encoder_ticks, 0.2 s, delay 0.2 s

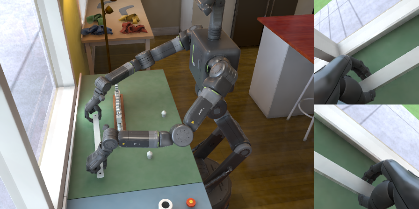R joints 64 7 -70 45 48 -58 38, 630 -50 859, -18 8 -98, 98 6 -18, 26, tips 15 27 124, 24 68 125, 7 68 125, -9 40 58, -21 40 53. L joints 44 28 -25 59 37 -67 10, 606 329 859, -16 -10 -98, -98 -6 17, 26, tips 15 -27 124, 24 -68 125, 7 -67 125, -10 -40 59, -21 -39 54. Torso joints 375. Base. Camera 475 1252 1893, -12 -80 -59, -99 16 0
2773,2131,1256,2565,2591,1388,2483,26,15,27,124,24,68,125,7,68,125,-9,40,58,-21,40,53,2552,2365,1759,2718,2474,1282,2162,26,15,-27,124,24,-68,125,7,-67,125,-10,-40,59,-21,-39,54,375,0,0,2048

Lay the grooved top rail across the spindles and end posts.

2809,2287,1272,2803,2629,1263,2528,11,17,46,118,23,57,122,6,59,121,-10,41,57,-21,42,51,2570,2365,1746,2900,2450,1120,2278,11,17,-46,118,23,-59,122,6,-57,122,-11,-42,56,-21,-41,52,375,0,0,2048
